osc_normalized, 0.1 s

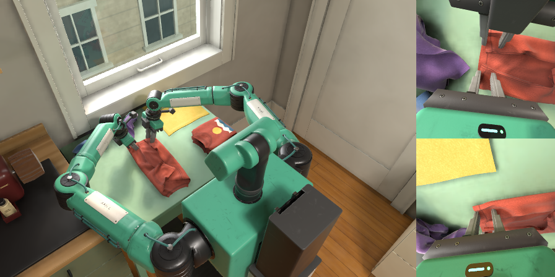R 707 -65 778, 0 26 -96, -100 4 1, 28. L 714 18 780, -1 -35 -94, -100 5 -1, 23. Base. Camera -249 412 1912, 51 -44 -74, -65 -76 1

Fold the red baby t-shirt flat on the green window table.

[-0.006, 0.001, 0.000, 0.000, 0.000, 0.000, 0.68, -0.012, -0.001, 0.001, 0.000, 0.000, 0.000, 0.69, 0.000, 0.000, 0.000]
